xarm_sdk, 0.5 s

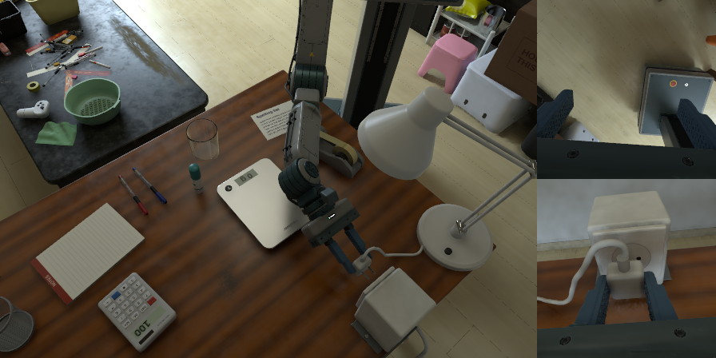R 841 -111 847, 66 65 -38, 70 -71 0, 35. L 451 379 1078, 0 0 -100, 0 -100 0, 110. Camera 1207 -254 1641, -57 -7 -82, -12 99 0
right.set_servo_cartesian([840.7, -110.5, 847.5, -179.5, -67.5, 44.3])
right.set_gripper_position(271)
left.set_servo_cartesian([451.0, 378.8, 1078.4, 180.0, 0.1, 0.0])
left.set_gripper_position(850)

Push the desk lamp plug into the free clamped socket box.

right.set_servo_cartesian([857.3, -104.8, 836.5, -179.7, -67.6, 44.4])
right.set_gripper_position(198)
left.set_servo_cartesian([450.6, 379.1, 1078.5, 180.0, 0.0, 0.0])
